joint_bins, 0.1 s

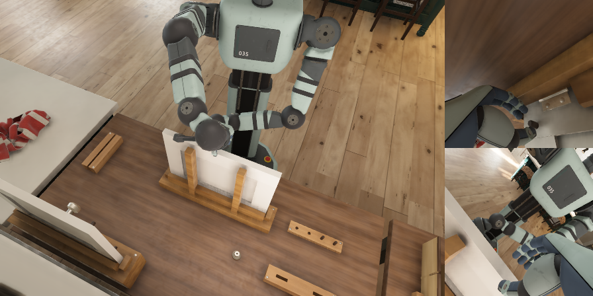R joints 117 -1 27 52 -25 -102 -122, 504 -63 337, 0 -1 -100, -98 18 0, 37, tips 12 15 104, 18 64 106, 4 64 105, -10 64 102. L joints 34 -1 84 82 -27 47 78, 425 -198 76, 95 -33 -1, 17 48 86, 21, tips 12 -22 104, 20 -56 105, 5 -57 105, -8 -34 52. Torso joints 815. Base. Camera 982 3 1007, -58 -6 -81, -16 99 4

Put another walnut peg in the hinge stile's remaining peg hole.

128 128 128 128 128 128 128 118 128 128 128 128 128 128 128 128 128 128 128 128 132 141 129 142 143 127 126 69 128 128 128 128 128 128 128 128 128 128 128 129 128 128 128 128
